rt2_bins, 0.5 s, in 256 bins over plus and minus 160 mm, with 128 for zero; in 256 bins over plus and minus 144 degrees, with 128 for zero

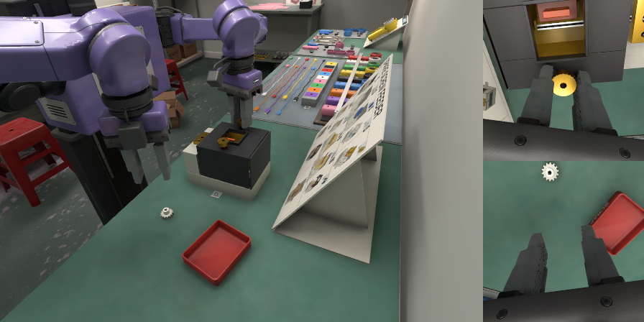R 413 -253 951, 0 -1 -100, 84 55 0, 38. L 465 7 934, 0 0 -100, -96 28 0, 24. Base. Camera 729 -513 1244, -37 71 -60, 90 43 -5

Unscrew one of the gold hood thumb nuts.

0 128 128 128 128 128 128 151 128 128 129 128 128 150 255 128 128 128
